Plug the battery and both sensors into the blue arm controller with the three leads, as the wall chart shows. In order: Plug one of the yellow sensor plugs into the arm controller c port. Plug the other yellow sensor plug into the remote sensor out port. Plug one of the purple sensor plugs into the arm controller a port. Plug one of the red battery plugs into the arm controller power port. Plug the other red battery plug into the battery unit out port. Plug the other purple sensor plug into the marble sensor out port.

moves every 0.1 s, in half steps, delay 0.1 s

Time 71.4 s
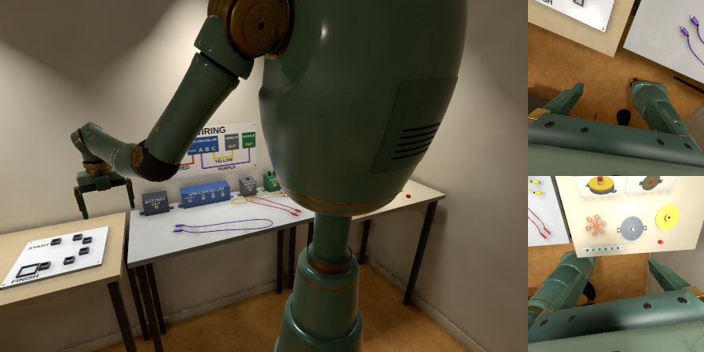C523 R632568551500600500585499553110e581531502 L387600421500600499585500553110e446545379

hold
R501490499 L500492500
R500476500 L500478500
R500452500 L501456499
R500428500e467432538 L501436499
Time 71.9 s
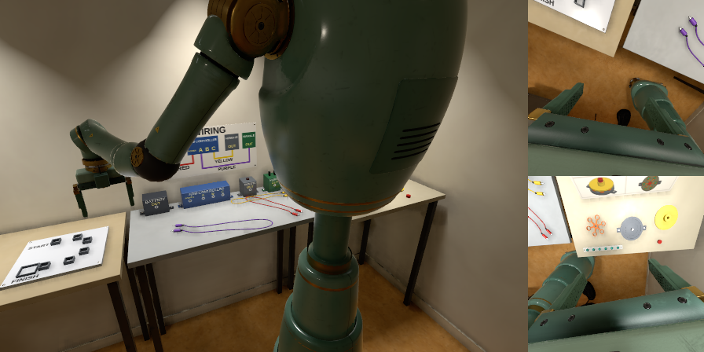C523 R632564551500600500585499553110e581530503 L387597422500600499585500553110e445545379

R501414499e464414544 L501422499
R500412500 L500416500
R500426500 L500416500e481484506
R500450500 L500416500e465470483
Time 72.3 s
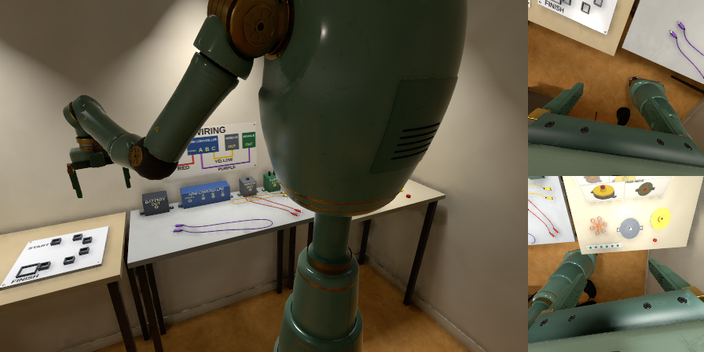C523 R632547551500600501585499553110e575515511 L387581422500600500585500553110e445544380

R501474499 L500414500e446452460
L499414499e436434445
L500414497e433418439
L503414497e436406442
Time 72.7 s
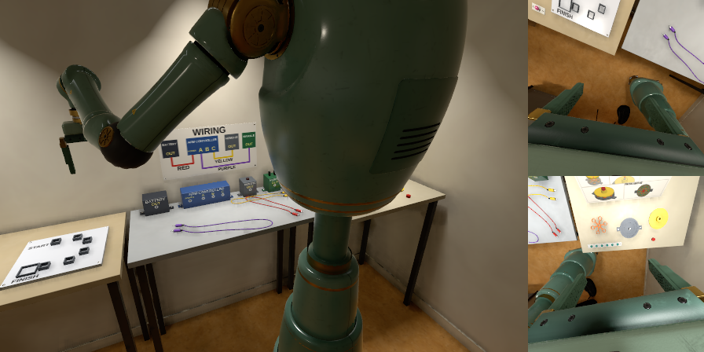C523 R632543551500600500585500553110e574509513 L387564422499600499585501553110e435535373

L503414497e444402451
L501416499e452404463
L501432499e467422473
L501454499e479446484
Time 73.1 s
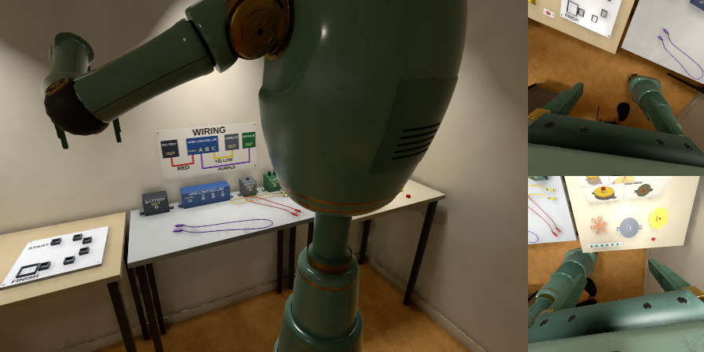C523 R632543551500600500585500553110e574509513 L387547421499600499585501553110e424516363

L501476499
hold
hold
hold
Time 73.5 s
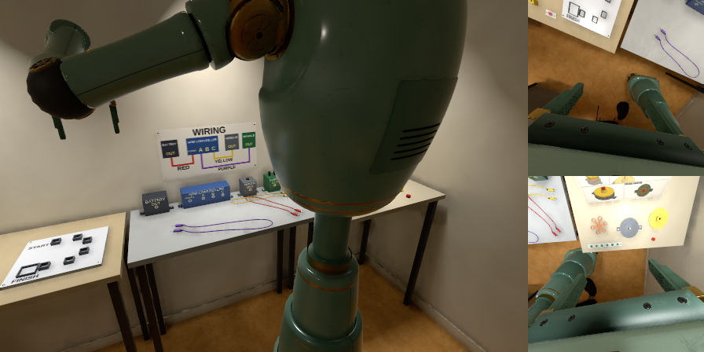C523 R632543551500600500585500553110e573509513 L387543421500600499585500553110e421509361

B500500499
B502499492
B505499479
R501500501 B509498465
B512496452
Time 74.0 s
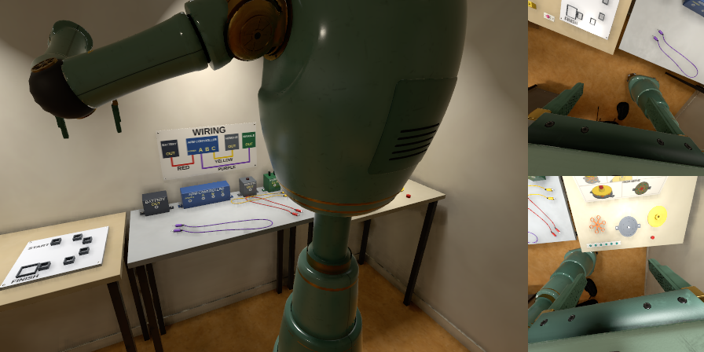C523 R637543549500600500587500550110e579509513 L388543428500600500587500549110e418509370

L500498503 B515495440
B516495432
B518494427
B519493423
